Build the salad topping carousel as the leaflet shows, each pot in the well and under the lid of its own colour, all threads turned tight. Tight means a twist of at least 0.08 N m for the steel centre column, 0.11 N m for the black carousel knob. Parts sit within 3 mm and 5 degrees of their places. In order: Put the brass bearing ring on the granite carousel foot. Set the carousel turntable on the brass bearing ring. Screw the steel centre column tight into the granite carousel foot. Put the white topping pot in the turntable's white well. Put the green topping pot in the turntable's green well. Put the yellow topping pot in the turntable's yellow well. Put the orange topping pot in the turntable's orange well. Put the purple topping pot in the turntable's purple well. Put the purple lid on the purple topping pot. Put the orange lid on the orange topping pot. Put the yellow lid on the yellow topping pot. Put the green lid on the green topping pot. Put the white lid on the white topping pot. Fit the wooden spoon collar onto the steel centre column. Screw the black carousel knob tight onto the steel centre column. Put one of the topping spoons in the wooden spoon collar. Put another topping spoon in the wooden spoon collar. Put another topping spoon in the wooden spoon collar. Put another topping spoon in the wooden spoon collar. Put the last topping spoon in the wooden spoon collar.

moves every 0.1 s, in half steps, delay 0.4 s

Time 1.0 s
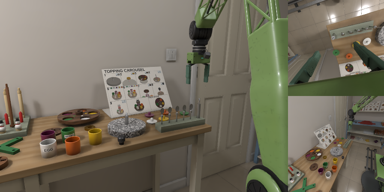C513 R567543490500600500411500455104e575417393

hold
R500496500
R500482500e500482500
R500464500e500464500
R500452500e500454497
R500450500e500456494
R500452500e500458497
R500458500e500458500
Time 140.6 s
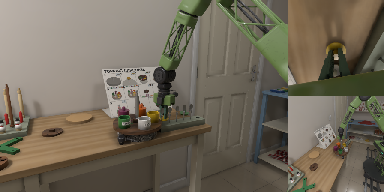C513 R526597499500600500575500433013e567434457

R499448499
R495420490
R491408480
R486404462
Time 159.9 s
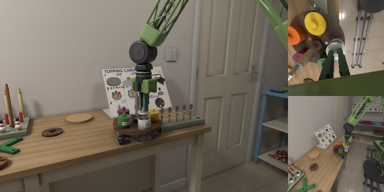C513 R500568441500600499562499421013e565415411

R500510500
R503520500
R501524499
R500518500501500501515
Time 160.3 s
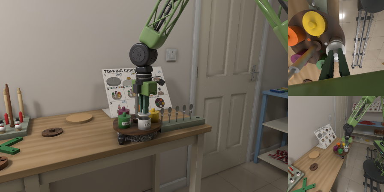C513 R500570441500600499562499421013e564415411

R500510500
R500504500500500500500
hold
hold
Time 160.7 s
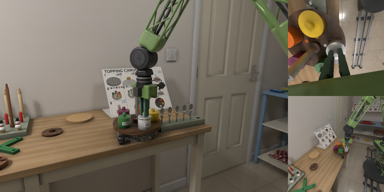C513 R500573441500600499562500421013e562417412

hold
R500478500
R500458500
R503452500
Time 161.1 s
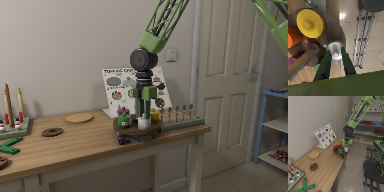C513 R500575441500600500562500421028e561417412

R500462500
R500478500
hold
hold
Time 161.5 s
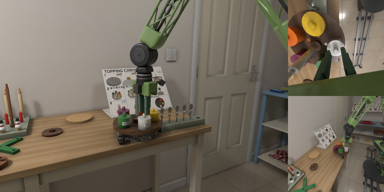C513 R500569441500600500562500421028e564415411

B501502500
B504510502
B509523504
B514536507
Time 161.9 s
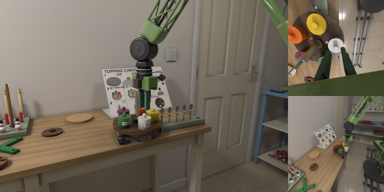C513 R500565441500600500562500421028e567413409

B517543508
B516541508
B512530506
B506513503
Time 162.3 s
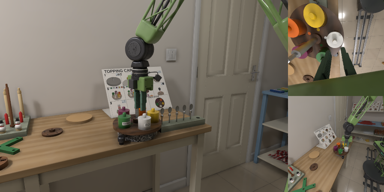C513 R493565437500600500562500422028e563413407

hold
hold
hold
hold
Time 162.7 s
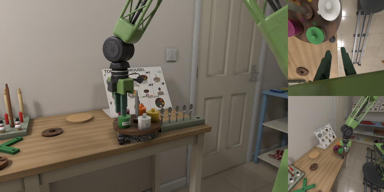C513 R477565425500600500564500423028e546413397

hold
R487504505500500500512
R473508511
R452514518
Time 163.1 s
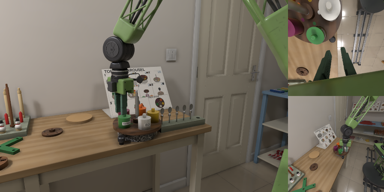C513 R477565426500600500564500423028e546413397

R434520523
R417526529
R409528532500502500500
R403528535
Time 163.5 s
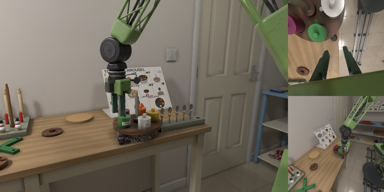C513 R474566427500600500564500423040e544414397

R403528535
R403528535
R403528535
R403530535501502501500
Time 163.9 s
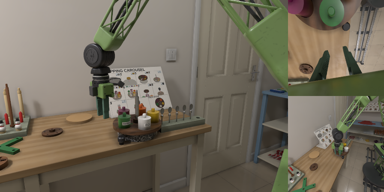C513 R456571434501600500563499422040e531423402

R403528535
R402528534
R402530534
R405530534
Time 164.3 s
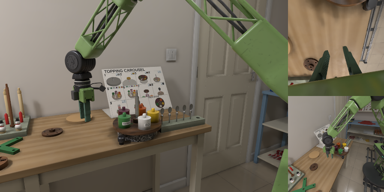C513 R435577441501600499563499422040e517436407

R405528534
R409526532500502503500
R417526529
R437518523
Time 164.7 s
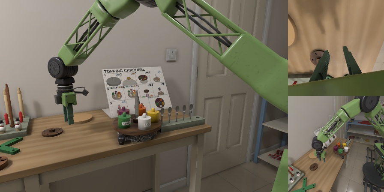C513 R414583449501600500562499422040e503452412

R458514515
R479506508
R492502503
R497500500
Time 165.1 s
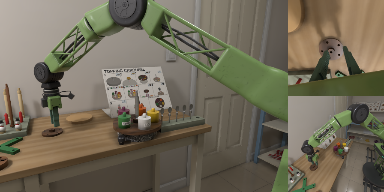C513 R396589456500600500562499421040e492469417

hold
hold
hold
hold
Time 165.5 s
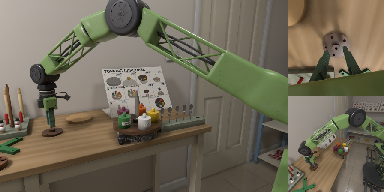C513 R392590457500600500562500421040e488476418

hold
R501500501
R503500503
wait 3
R501518499
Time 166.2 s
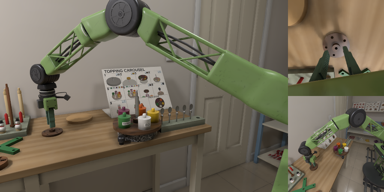C513 R392590457500600500562500421040e488476418

R503534500
R503538500
R500526500501500499500
R500512500
hold
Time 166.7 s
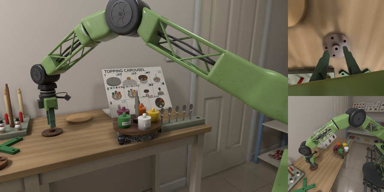C513 R392591457499600500562500421040e488476418

R500502500
R499502499500500500460
hold
hold
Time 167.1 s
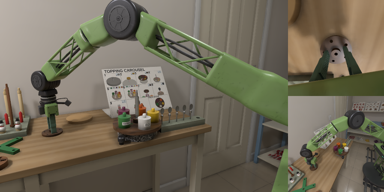C513 R392597457500600500562500421040e487479419

hold
hold
hold
hold
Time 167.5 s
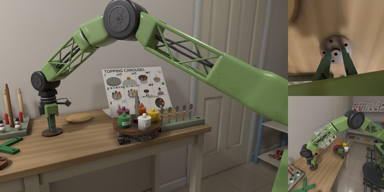C513 R392597457500600500562500421025e486479418

hold
R509480503
R521462504
R547448506
R567450508
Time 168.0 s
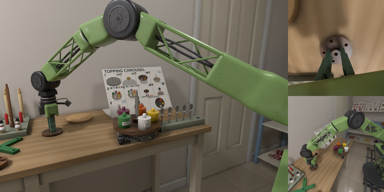C513 R392597457500600500562500421024e486479419

R584448510
R588448511499502499500
R591450511499502499500
R591450511
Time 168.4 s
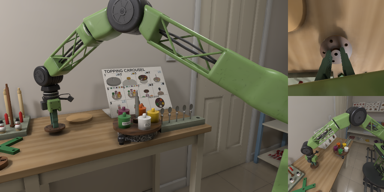C513 R397591458500600501562500421024e491472418

R591448511
R590448513
R589450510
R589450510
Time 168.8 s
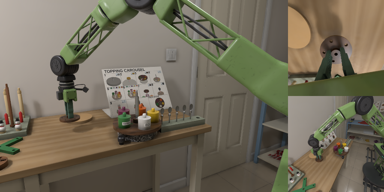C513 R415580460500600500561500421024e504454419

R588450511
R590450513
R590450513
R589450510499502499500
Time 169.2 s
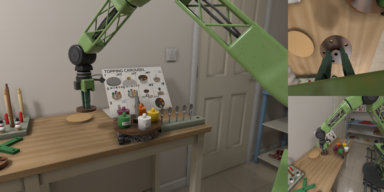C513 R435569463500600500561500421024e519439418

R589448510
R588450511
R582452512
R575458510
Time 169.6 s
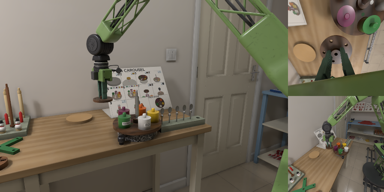C513 R454558465500600500561500421024e534427417

R558468508
R537478505
R520490502
hold
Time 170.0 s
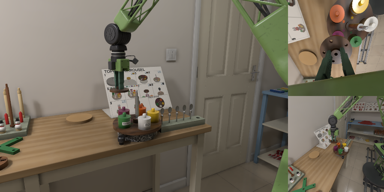C513 R473548468500600500560500420024e550416415

hold
R500500500
hold
hold
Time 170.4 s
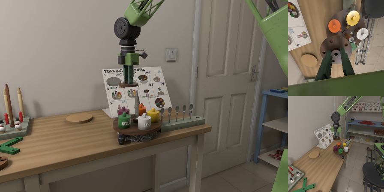C513 R482543469500600499560499420024e557412413

hold
R510502487
R523504472501502501500
R534504461
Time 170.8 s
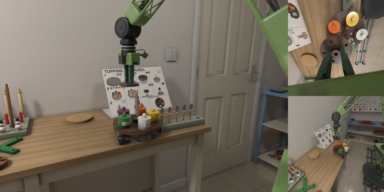C513 R482543469500600500560499420024e557412413

R537506458
R530506462
R522506474499502499500
R512508487
